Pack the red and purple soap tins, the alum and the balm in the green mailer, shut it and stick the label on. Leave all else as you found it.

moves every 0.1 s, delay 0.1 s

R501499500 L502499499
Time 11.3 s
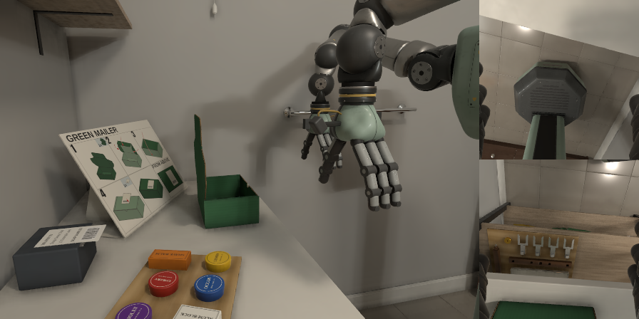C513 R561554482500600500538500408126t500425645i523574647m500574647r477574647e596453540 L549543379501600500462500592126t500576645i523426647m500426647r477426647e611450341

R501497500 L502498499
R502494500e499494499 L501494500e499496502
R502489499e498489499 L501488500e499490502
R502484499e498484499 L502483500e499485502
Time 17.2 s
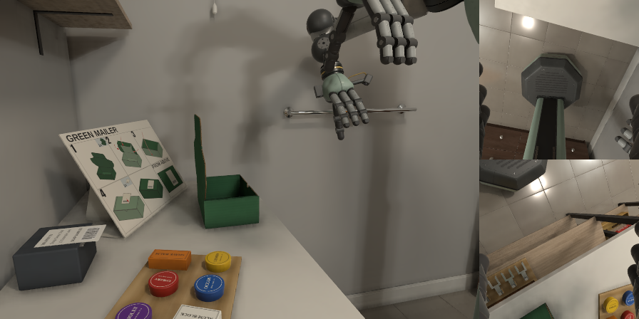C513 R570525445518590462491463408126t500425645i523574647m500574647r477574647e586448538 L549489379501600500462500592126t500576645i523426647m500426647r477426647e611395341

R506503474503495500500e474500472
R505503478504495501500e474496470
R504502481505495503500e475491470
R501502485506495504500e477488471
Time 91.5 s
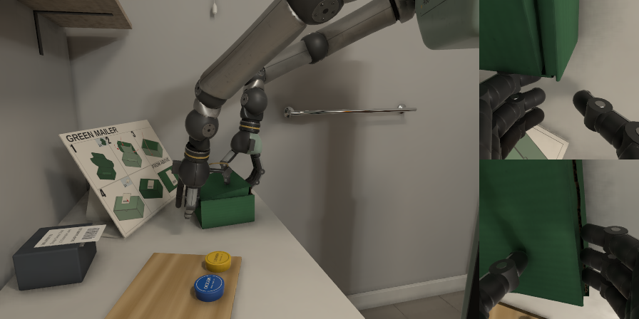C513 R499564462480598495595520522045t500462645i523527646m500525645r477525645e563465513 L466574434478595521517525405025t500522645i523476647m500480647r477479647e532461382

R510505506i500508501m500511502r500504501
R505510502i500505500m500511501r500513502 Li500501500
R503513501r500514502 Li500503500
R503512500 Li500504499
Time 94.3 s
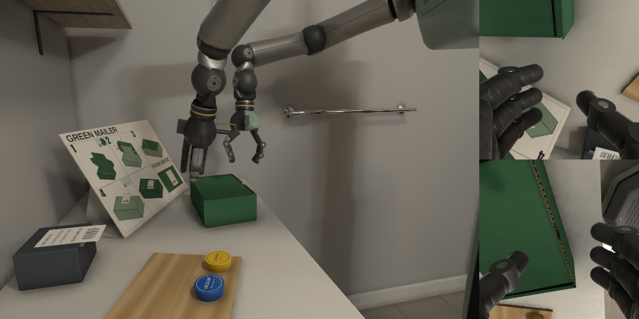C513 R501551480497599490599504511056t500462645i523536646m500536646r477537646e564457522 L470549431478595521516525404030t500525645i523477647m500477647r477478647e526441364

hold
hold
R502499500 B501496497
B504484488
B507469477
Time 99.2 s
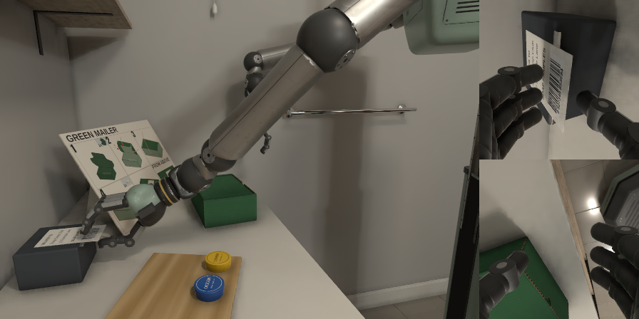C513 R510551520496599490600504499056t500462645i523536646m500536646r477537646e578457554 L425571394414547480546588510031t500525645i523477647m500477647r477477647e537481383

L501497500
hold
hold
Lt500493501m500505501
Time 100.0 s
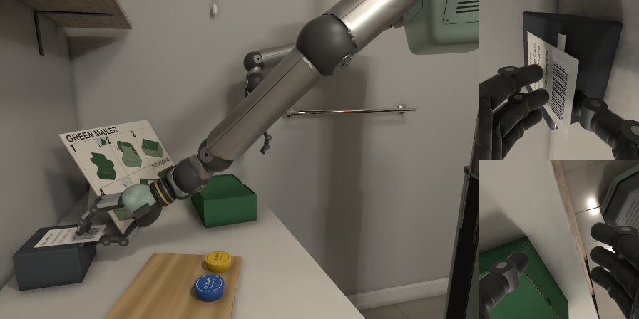C513 R510551520496599490600504499056t500462645i523536646m500536646r477537646e578457554 L423571393414547480546588510012t500514644i523477647m500485645r477477647e538482386

Lt500490498m500508497
Lt500490497m500508497
Lt500490497m500508497
Lt500491497
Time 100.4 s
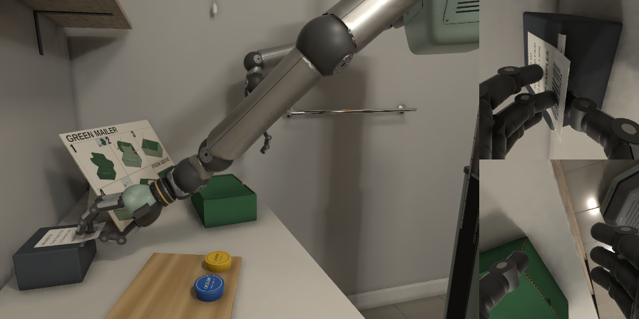C513 R510551520496599490600504499056t500462645i523536646m500536646r477537646e578457554 L423571393414547480546588510000t500506642i523477647m500490643r477477647e538482386

Lt500491497
Lt500491497
Lt500490496m500508496
L502497499500499499500t500489495
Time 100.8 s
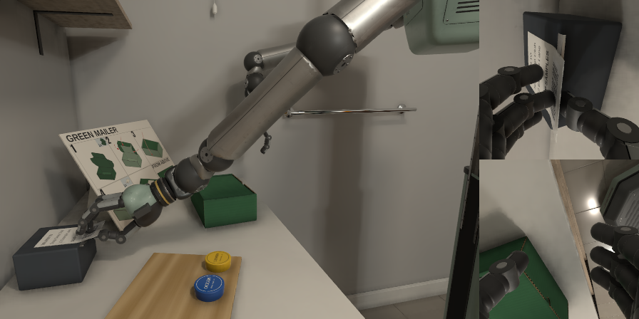C513 R510551520496599490600504499056t500462645i523536646m500536646r477537646e578457554 L424571393414547480546588510000t500503642i523477647m500489644r477477647e538482386

L503489499501499496500t500488494
L504479500502500494500
L505468500502500494500t500497497m500509496e488468465
L506455502501500496500t500496497m500505498e489465466
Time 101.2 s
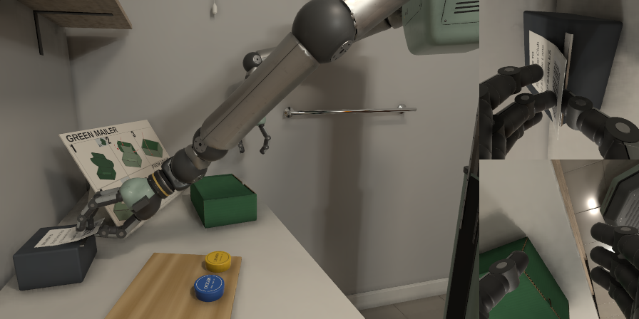C513 R510552520496599490600504499056t500462645i523536646m500536646r477537646e578457554 L424567393417553481551585512000t500503643i523477647m500490643r477477647e535477378

L511454506501500495500m500506498e494469469
L514452512502500495500e497472472
L520455525502500496500t500496497m500505498e499478480
L526461536501500496500t500495497e499486490
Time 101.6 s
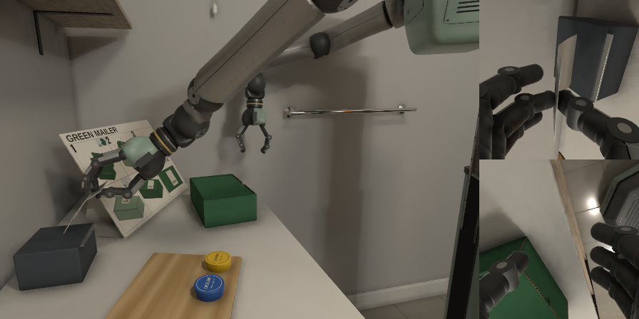C513 R511551520496599490600504499056t500462645i523536646m500536646r477537646e578457554 L429546397421558482557581514000t500505643i523477647m500491643r477477647e533462362

L528463541501500497500e498493498
L529461542501499498500e497498505
L530465544500499497500e495505514
L531471547500499496500e494513526
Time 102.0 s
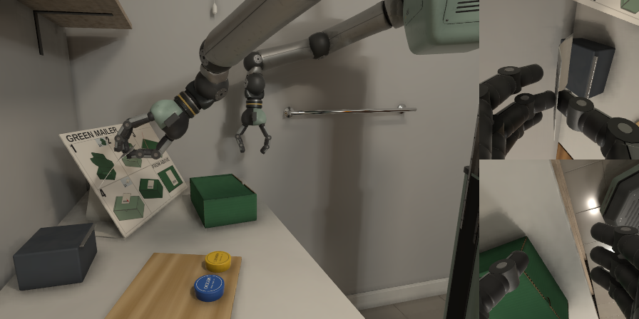C513 R510551520496599490600504499056t500462645i523536646m500536646r477537646e578457554 L441530414423562483560579516000t500505643i523477647m500491643r477477647e532457358

L533481549500498495500
L535493551500497493500
L536509550500497491500e508546556
L535522546501496491500e519551551
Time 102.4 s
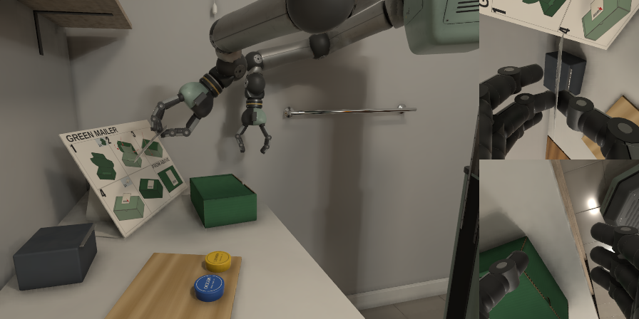C513 R510551520496599490600504499056t500462645i523536646m500536646r477537646e578457554 L455524435429568481566573518000t500505643i523477647m500491643r477477647e531466372

L536531543502496491500e521543546
L536531542503497492500e518529540
L536525543503498493500e518523538
L535518543502498493500e517518538
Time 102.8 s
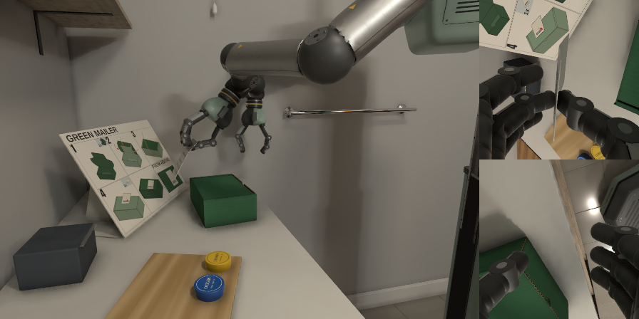C513 R510551520496599490600504499056t500462645i523536646m500536646r477537646e578457554 L469537454440577481574563524000t500505643i523477647m500491643r477477647e540485391

L528508535502498495500e513510533
L521501526501499497500
L511499513
L505499503
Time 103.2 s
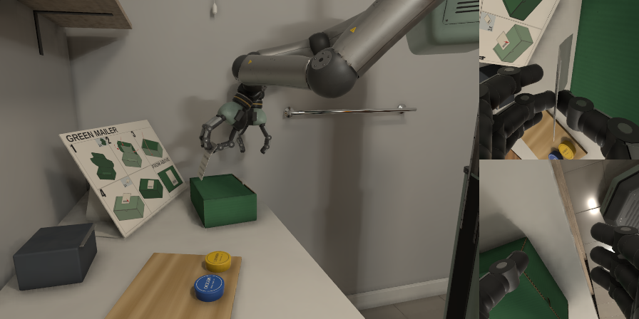C513 R510551520496599490600504499056t500462645i523536646m500536646r477537646e578457554 L480540468446582481577558526000t500505643i523477647m500491643r477477647e547492406

L501499498501500500500
L501499498
L502500499
L507509501
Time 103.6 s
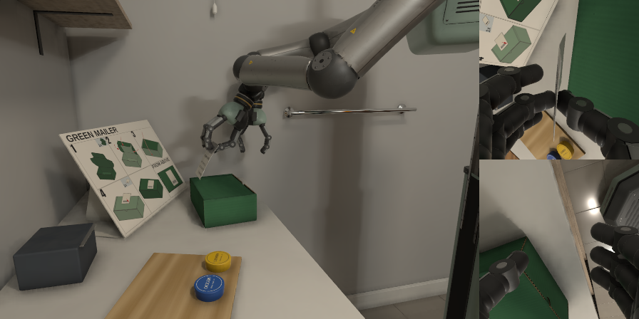C513 R510551520496599490600504499056t500462645i523536646m500536646r477537646e578457554 L480540468446582481577557527000t500505643i523477647m500491643r477477647e548492406

L511519503500499500500
L513523503
L514522504
L515521504
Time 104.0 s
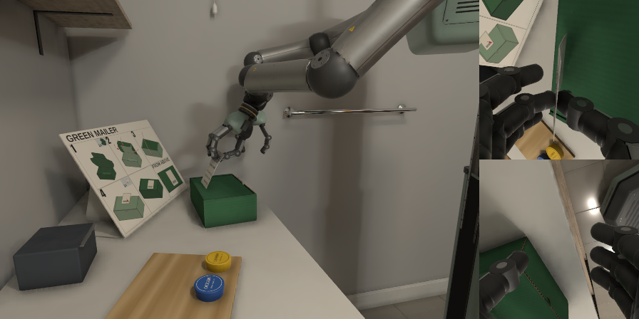C513 R510551520496599490600504499056t500462645i523536646m500536646r477537646e578457554 L485549470446582481577557527000t500505643i523477647m500491643r477477647e547492405

L514519503
L512517503
L510515502t500496497
L509514502
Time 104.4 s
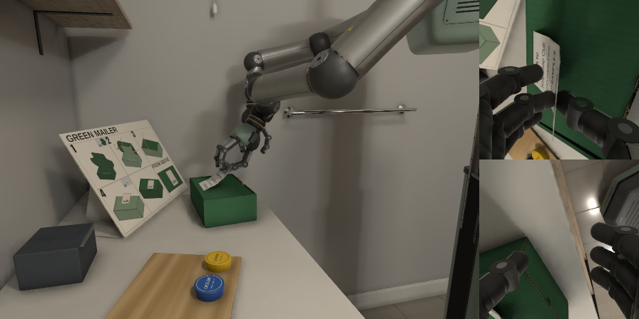C513 R510551520496599490600504499056t500462645i523536646m500536646r477537646e578457554 L490558472446582481577558527000t500504642i523477647m500490643r477477647e548492405

L507513501
L505507501t500497498
hold
hold
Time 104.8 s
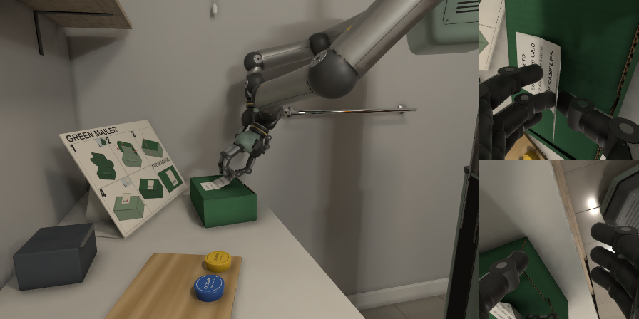C513 R510551520496599490600504499056t500462645i523536646m500536646r477537646e578457554 L493562473446582481577557527000t500505642i523477647m500491643r477477647e547492405

hold
hold
hold
L501499500
hold
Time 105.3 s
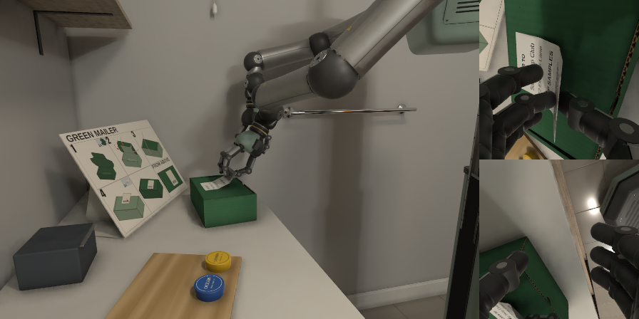C513 R510551520496599490600504499056t500462645i523536646m500536646r477537646e578457554 L493562473446582481577557527000t500505642i523477647m500491643r477477647e548492405

hold
L501498500
hold
L501499500t500497499m500504499
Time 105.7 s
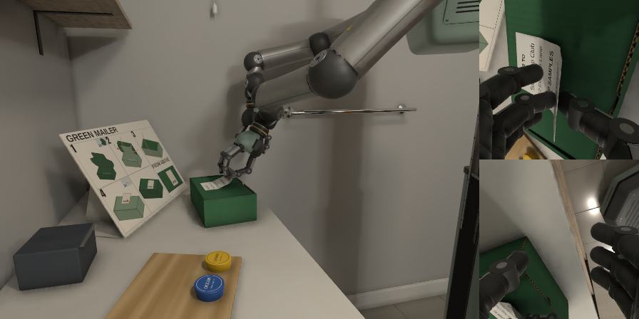C513 R510551520496599490600504499056t500462645i523536646m500536646r477537646e578457554 L493562473446582481577557527000t500505642i523477647m500491643r477477647e547492405

L500501499501500496500t500499500m500501500
L499503499503500491500t500501500m500499500e499498505
L498504498505500488500i500499500r500499500
L497503498505500486500t500501500i500498500m500499500r500498500
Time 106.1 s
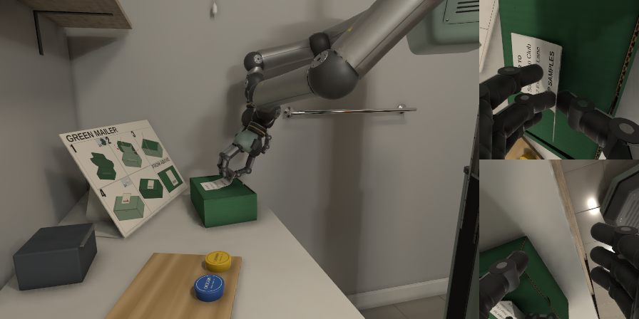C513 R510551520496599490600504499056t500462645i523536646m500536646r477537646e578457554 L492563473451586483581552528000t500506642i523477647m500490643r477477647e548492406

L497504498505500484500t500501500m500499500
L497504498506500484500t500504500i500496500m500497500r500496500
L497503497506500483500t500512501i500494500m500491502r500494500
L498502497506499483500t500525503i500491500m500486503r500491500
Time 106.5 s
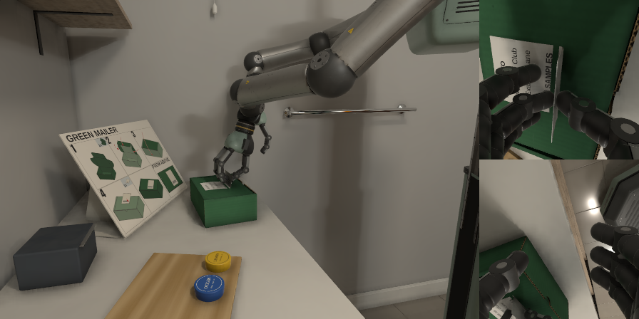C513 R510551520496599490600504499056t500462645i523536646m500536646r477537646e578457554 L491565473472596490590529532000t500506642i523475647m500489643r477475647e548491409

L498503497506499484500t500531503i500489500m500483503r500490500
L497503497505500485500t500533501i500489500m500484502r500490500
L498501498504500487500t500528499i500494500r500494500
L501501499504500489500t500521499i500496500r500496500
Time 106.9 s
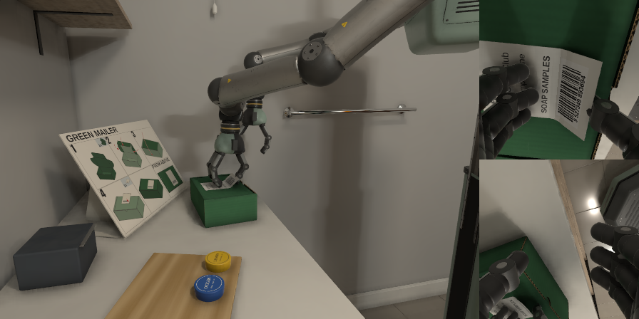C513 R510551520496599490600504499056t500462645i523536646m500536646r477537646e578457554 L489566472499600499594502533046t500535644i523463647m500472645r477464647e541482417

Lt500511500i500501500m500494502r500502500
Lt500499501i500501500m500499501r500501500
Lt500488501i500504500m500503500r500505500
L504502499t500482500i500507500m500506499r500507499
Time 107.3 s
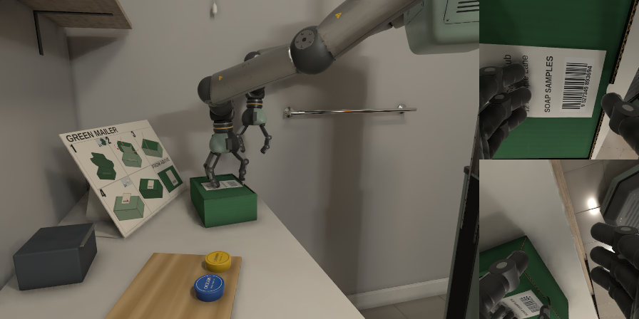C513 R511551520496599490600504499056t500462645i523536646m500536646r477537646e578457554 L489565472505600502594495533063t500548644i523462646m500467647r477462647e540479419

L508494500499500502500t500482498i500509499m500508498r500509499
L513486502498500505500t500485498i500509499m500506499r500508499
L522487505498500504500t500501501i500500501m500495501r500499501
L529495508499500502500i500497501
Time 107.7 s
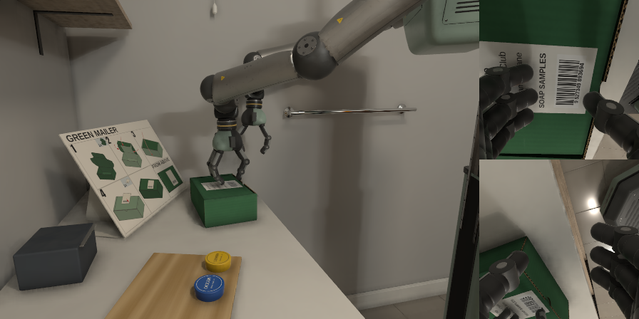C513 R510551520496599490600504499056t500462645i523536646m500536646r477537646e578457554 L491563473501600500594499534038t500529643i523470645m500474645r477470646e542483417

L523504507
L512509503
L505511500
L502510499
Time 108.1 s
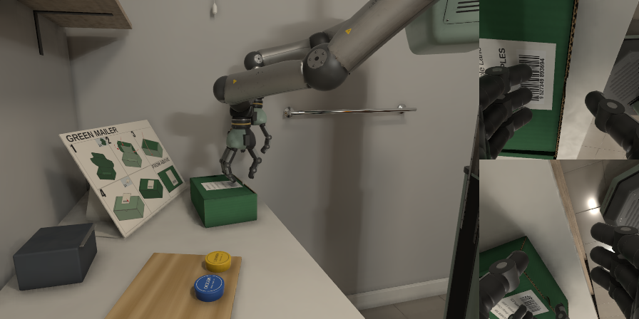C513 R511551520496599490600504499056t500462645i523536646m500536646r477537646e578457554 L501564476499600500594501534049t500534645i523468646m500467647r477468647e547488417

L501506499
L501501499
L500492498
L495484497i500499501r500499500
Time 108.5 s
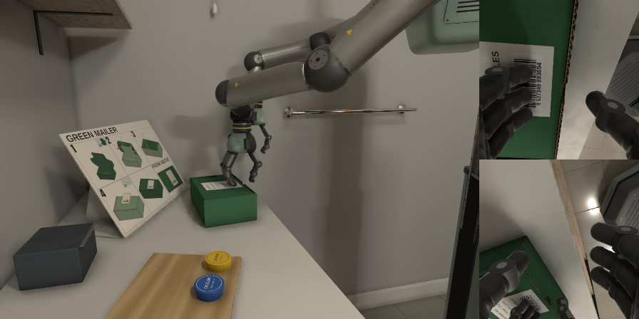C513 R511551520496599490600504499056t500462645i523536646m500536646r477537646e578457554 L500566476499600500594501534049t500534645i523468646m500468646r477468647e548489417

L481485493
L469493487
L466497485
L469500487
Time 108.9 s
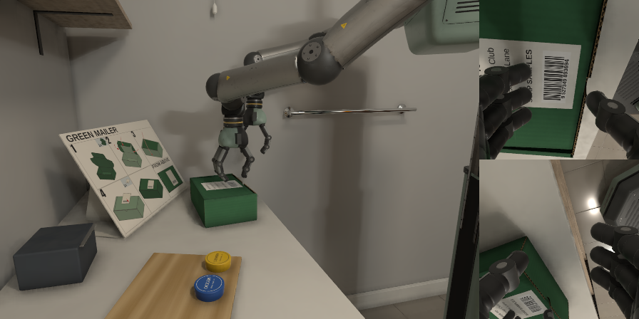C513 R510551520496599490600504499056t500462645i523536646m500536646r477537646e578457554 L492562473500600499594500534049t500534645i523467647m500467647r477467647e543484417

L481504492
L493508496
L499509498
L501508499
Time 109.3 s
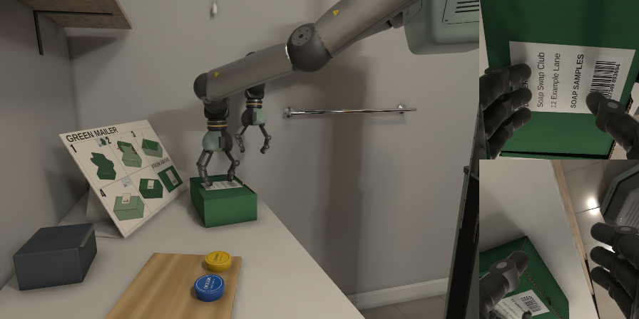C513 R510551520496599490600504499056t500462645i523536646m500536646r477537646e578457554 L483565469500600499594500534049t500534645i523467647m500467647r477467647e539478418

L502506499
Li500499500
hold
hold
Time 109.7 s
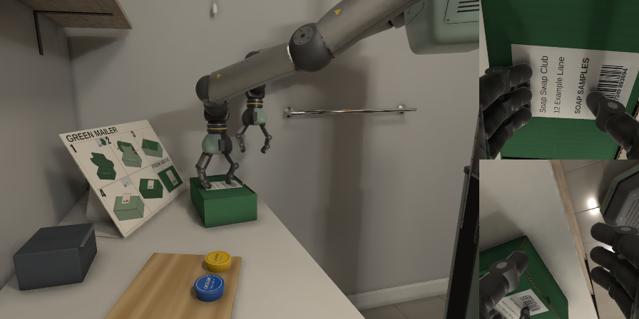C513 R511551520496599490600504499056t500462645i523536646m500536646r477537646e578457554 L482566469498600500594502534049t500534645i523468646m500468646r477467646e539478418

L505489499t500504500i500495501m500495501r500496501e496494502
L506475499500500499500t500506500i500491501m500492501r500493501
L506468499498500505500t500505500i500494500m500495500r500495500
L511470499496501510500i500498500
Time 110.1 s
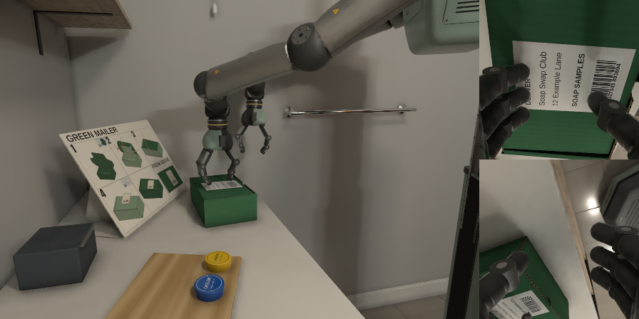C513 R510551520496599490600504499056t500462645i523536646m500536646r477537646e578457554 L483561470498600499594502534055t500536645i523464647m500464647r477464647e538478417

L513471502496502513500e526531503
L513469501495501515500e548544516
L517463495492499519500e557544518
L519456493491498523500e549534508
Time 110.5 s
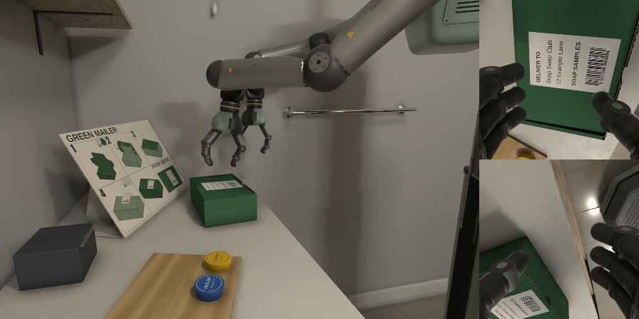C513 R510551520496599490600504499056t500462645i523536646m500536646r477537646e578457554 L486549470479598494593521531060t500539645i523462647m500462647r477462647e550491418

L516462495492499519500e527520496
L511474497494500513500e510509491
L505488497497500507500
hold
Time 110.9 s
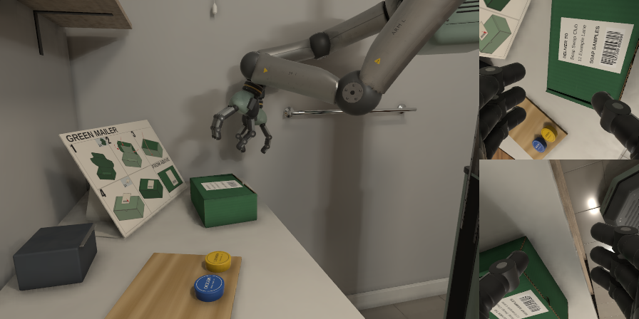C513 R511551520496599490600504499056t500462645i523536646m500536646r477537646e578457554 L492533468454587484582549529060t500539645i523462647m500462647r477461647e566502419

L501499499
hold
hold
hold
